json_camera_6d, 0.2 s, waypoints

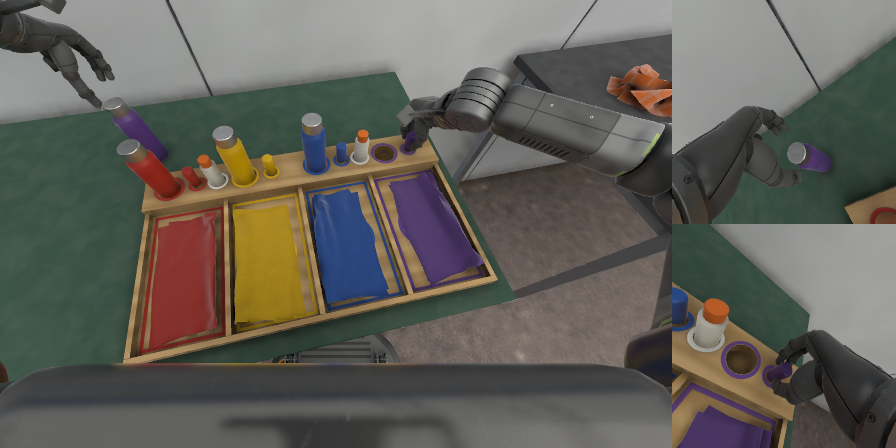R 180 -202 609, 0 39 92, -20 -90 38, 22, tips 15 27 124, 24 64 125, 6 63 125, -10 43 56, -22 42 51. L -468 -272 505, 0 46 89, 20 87 -45, 66, tips 15 -6 124, 23 -87 125, 6 -87 125, -9 -40 66, -21 -39 60. Base. Head 0 57. Camera 1314, 0 -47 -88
{"right": {"position": [0.180, -0.202, 0.609], "rotation": [-0.979, 0.188, -0.078, -0.204, -0.900, 0.385], "gripper": 0.022, "thumb": [0.015, 0.027, 0.124], "index": [0.024, 0.064, 0.125], "middle": [0.006, 0.063, 0.125], "ring": [-0.010, 0.043, 0.056], "little": [-0.022, 0.042, 0.051]}, "left": {"position": [-0.468, -0.272, 0.505], "rotation": [0.979, -0.179, 0.093, 0.202, 0.870, -0.450], "gripper": 0.066, "thumb": [0.015, -0.006, 0.124], "index": [0.023, -0.087, 0.125], "middle": [0.006, -0.087, 0.125], "ring": [-0.009, -0.040, 0.066], "little": [-0.021, -0.039, 0.060]}, "base": [0.000, 0.000, 0.000], "head": [0.000, 1.001]}

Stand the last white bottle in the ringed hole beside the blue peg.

{"right": {"position": [0.180, -0.202, 0.608], "rotation": [-0.979, 0.188, -0.078, -0.204, -0.901, 0.384], "gripper": 0.040, "thumb": [0.015, 0.019, 0.124], "index": [0.024, 0.074, 0.125], "middle": [0.006, 0.074, 0.125], "ring": [-0.010, 0.042, 0.060], "little": [-0.022, 0.041, 0.053]}, "left": {"position": [-0.468, -0.272, 0.505], "rotation": [0.979, -0.179, 0.093, 0.202, 0.870, -0.450], "gripper": 0.066, "thumb": [0.015, -0.006, 0.124], "index": [0.023, -0.087, 0.125], "middle": [0.006, -0.087, 0.125], "ring": [-0.009, -0.040, 0.066], "little": [-0.021, -0.039, 0.060]}, "base": [0.000, 0.000, 0.000], "head": [-0.001, 1.001]}
